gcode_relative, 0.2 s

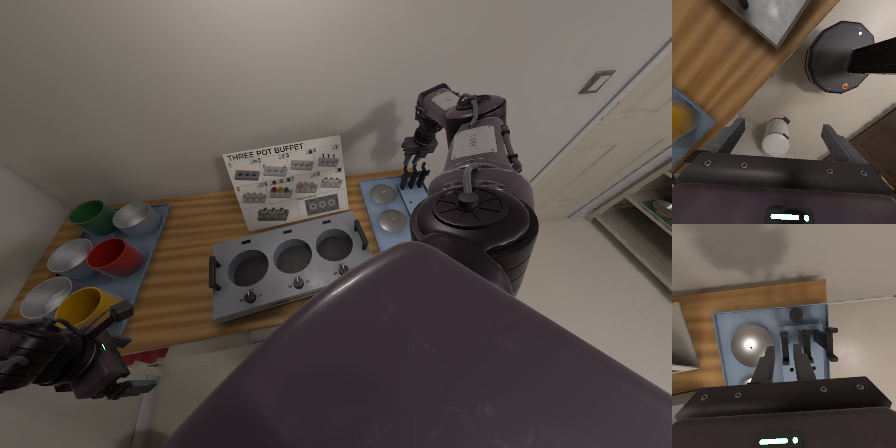R 342 -795 163, 16 -13 -98, -64 -77 0, 26. L 436 192 215, 0 -1 -100, -100 -1 0, 110. Base. Head -49 55. Camera 103 -58 761, 37 -43 -82, -76 -65 0

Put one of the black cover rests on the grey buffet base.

T1 G91 G1 X-0.2 Y-1.0 Z-1.3 A-0.1 B0.1 C-0.3 S25.8
